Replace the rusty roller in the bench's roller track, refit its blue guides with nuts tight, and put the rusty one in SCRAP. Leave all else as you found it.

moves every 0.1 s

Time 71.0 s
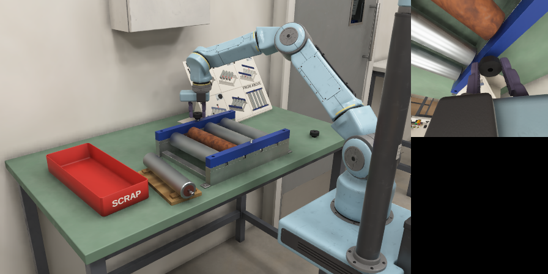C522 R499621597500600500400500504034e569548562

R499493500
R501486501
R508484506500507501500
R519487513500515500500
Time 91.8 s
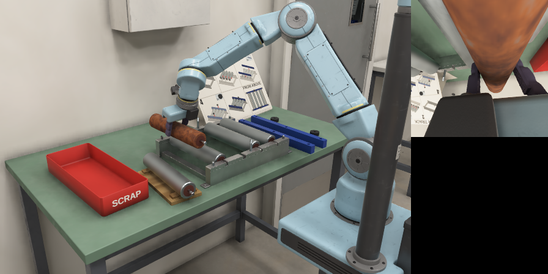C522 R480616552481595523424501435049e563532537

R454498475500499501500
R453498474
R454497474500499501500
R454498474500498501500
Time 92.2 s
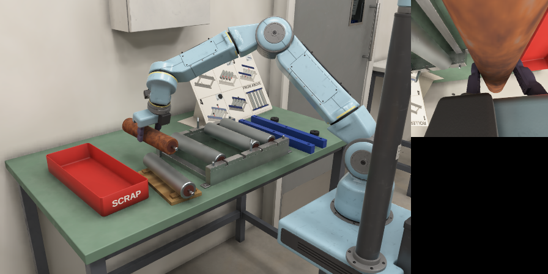C522 R460617541481595523425501434049e547541532

R454498474e464530484
R454499475
R454502475
R459508477501499501500
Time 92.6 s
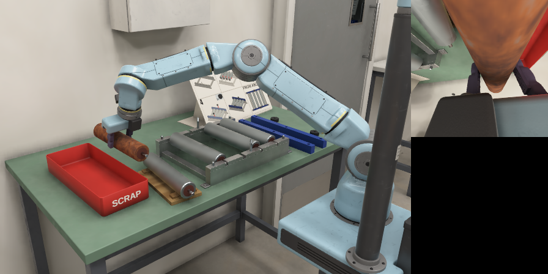C522 R440617530480595523426501433049e531556523

R465513480
R477515488500499501500
R489513495
R497506500
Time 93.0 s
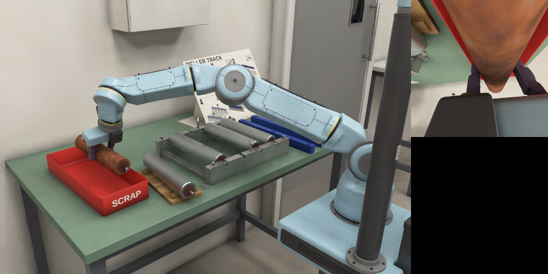C522 R429624524480595523426501432049e521569515

hold
hold
hold
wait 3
R501498500
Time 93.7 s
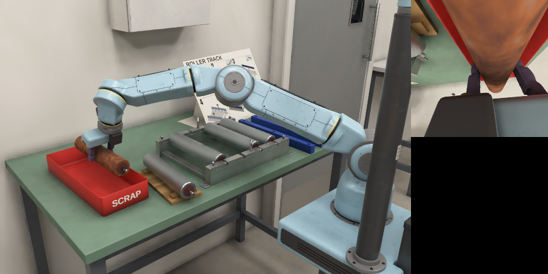C522 R429625524480595523426501432049e521569515

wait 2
R500498500
hold
R500501500
R500507500
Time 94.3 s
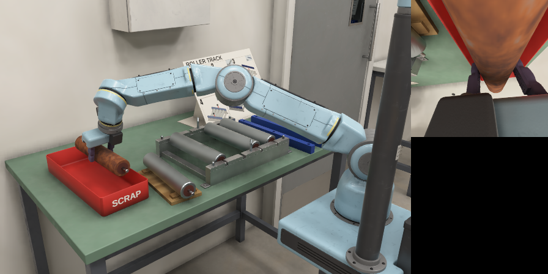C522 R429625524479595523426500432049e521569515

R500515500
R501522500
R501526500
R500525500
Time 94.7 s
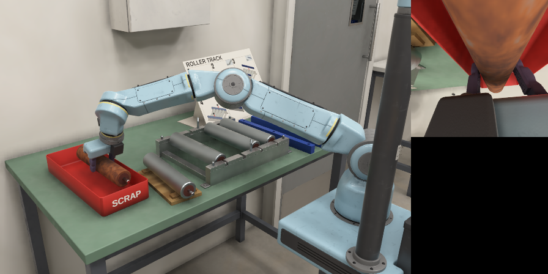C522 R429633524480595523426501432049e520572516

R500519500
R500514499
R500508500499500501500
R500502499
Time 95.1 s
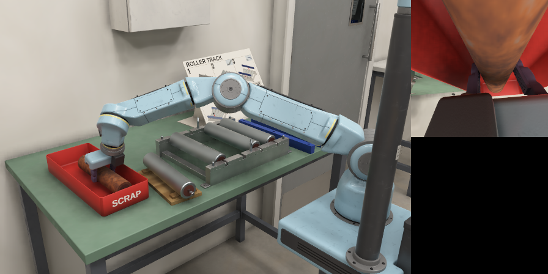C522 R429642524479595523426500432049e519575517

hold
hold
hold
R500500500500500500510
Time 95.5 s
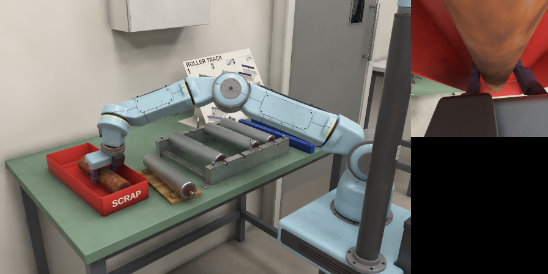C522 R429642524479595522426500432050e519575518

R500499500500500500509
hold
hold
R501497501
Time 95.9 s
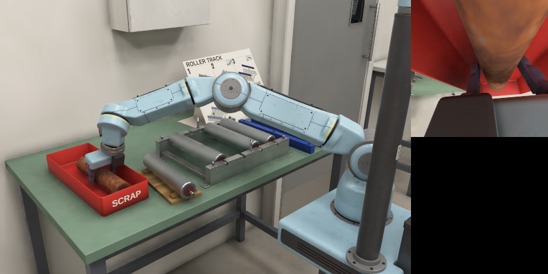C522 R429642524479595523426500432058e519575517

R502490502
R502477502
R502463500
R512455499499501499500e512475503
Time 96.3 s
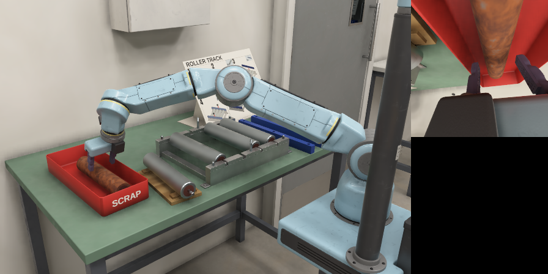C522 R430629524479595522426500432059e521570517

R529457499496503497500e523462512
R544467500494504495500
R554482499492504494500
R559494498491505493500
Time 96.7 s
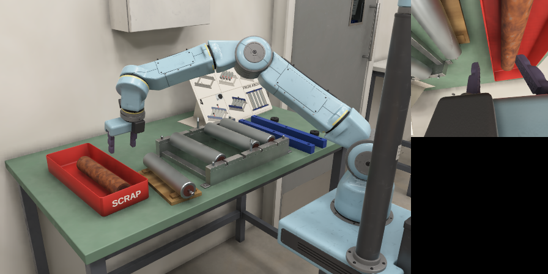C522 R447618523485598515424499436059e534552524

R563500499491506493500
R564503498491506492500
R558506499492505493500
R547510498494504494500
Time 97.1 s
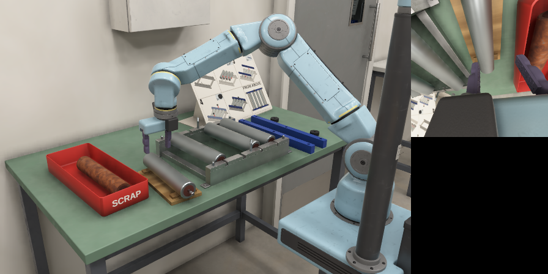C522 R475618523496600503418499442058e551538532

R530513499496503496500
R516513499497502497500
R506507500
hold
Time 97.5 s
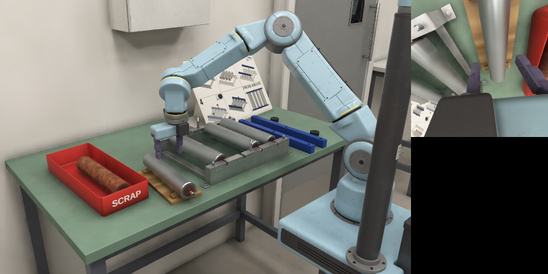C522 R481622522500600500417500444058e554537534

hold
hold
hold
R498505499500500500503
R496512497
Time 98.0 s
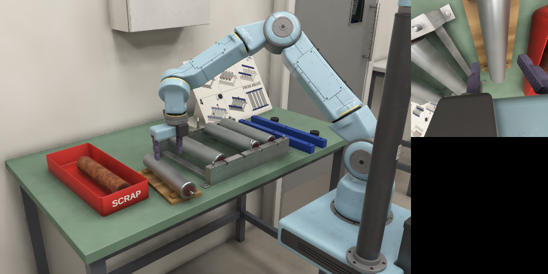C522 R480624522500600500417500444061e554537534

R496520496
R497525497e489513507
R498526499
R499525500
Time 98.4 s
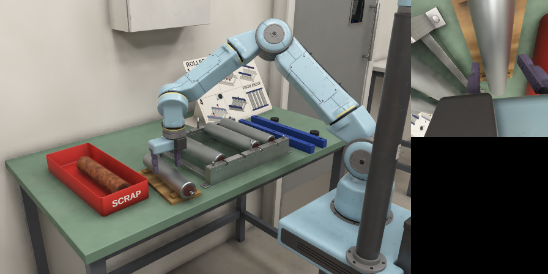C522 R479634521500600500417500444061e549542536

R499520499
R497514498
R498507498
hold
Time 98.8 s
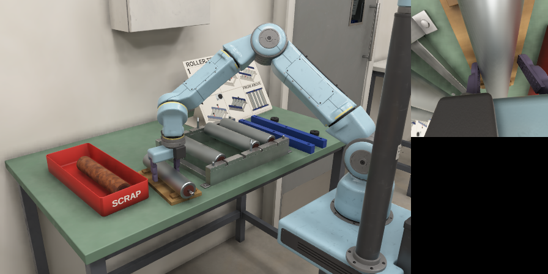C522 R479639520500600500417500444061e546545537

R500500500
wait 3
R500500500500500500460
R500500500500500500460
R500500500500500500460
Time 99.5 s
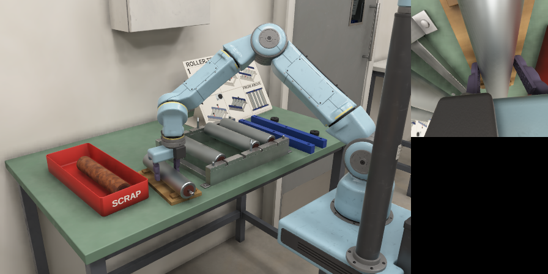C522 R478639520500600500417500444050e546545537

R500500500500500500460
R500500500500500500490
R500500500500500500490
R500496500500500500490
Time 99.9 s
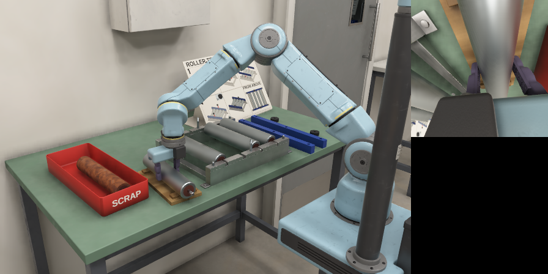C522 R478639520500600500417500444049e546545537

R500488500
R502475502
R505462506
R511457516
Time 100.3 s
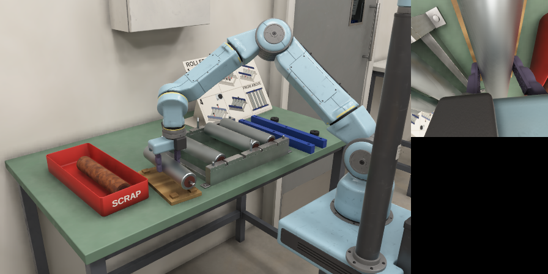C522 R479630522500600500417500444049e550541536

R519461527500498500500
R526473536500497500500
R530485541500498500500
R532493544500498500500
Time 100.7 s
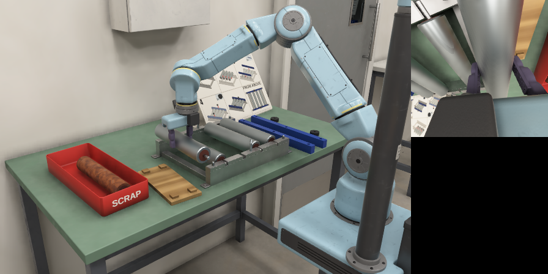C522 R490618536500600500419500441049e564533539

R531497544500497500500
R532499545499497499500
R532500544499497499500
R531502543500497500500
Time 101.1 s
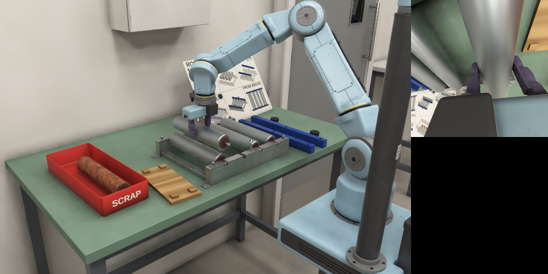C522 R503618556501600500422500437049e576531546

R528506539500497500500e523502517
R522510531
R512513517
R505510505
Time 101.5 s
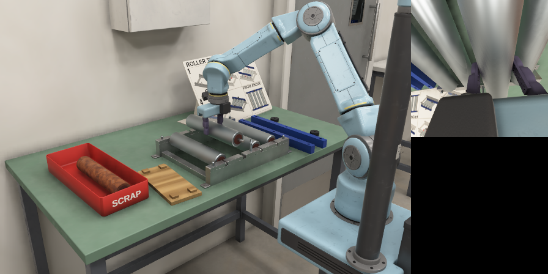C522 R513622568501600500424500435049e582532552

R501504501
R500499500500499501500
hold
R500498500
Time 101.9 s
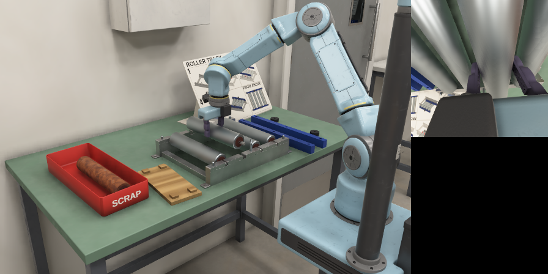C522 R513624569500600500424500435049e582533553

R500502500
R501507498
R501512497499501501500
R500515498
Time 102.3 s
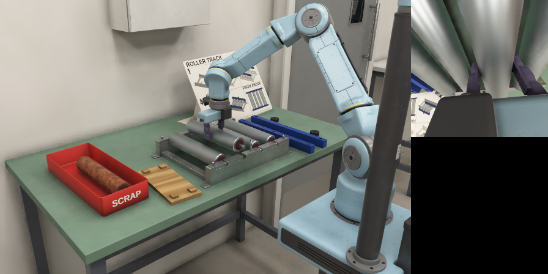C522 R513628568500600500424500435049e582534554

R501515500
R500511500
R500508500500500500500
R500507500
